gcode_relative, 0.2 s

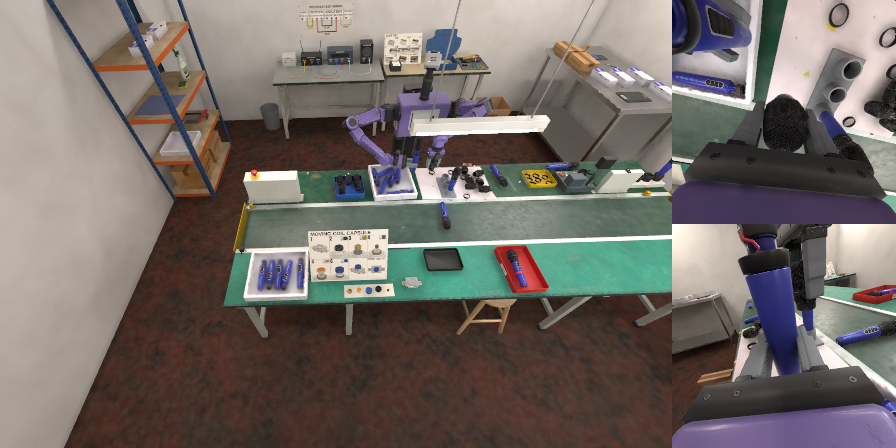R 382 -84 174, 30 95 0, 95 -30 0, 36. L 458 -2 218, 1 0 -100, -3 100 0, 53. Base. Camera 1939 -712 1481, -63 3 -77, 7 100 -2

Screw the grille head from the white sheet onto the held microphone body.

T1 G91 G1 X0.0 Y0.0 Z0.0 A0.0 B0.0 C0.0 S26.0
T2 G91 G1 X-13.0 Y-9.7 Z31.6 A0.2 B0.1 C16.5 S42.9
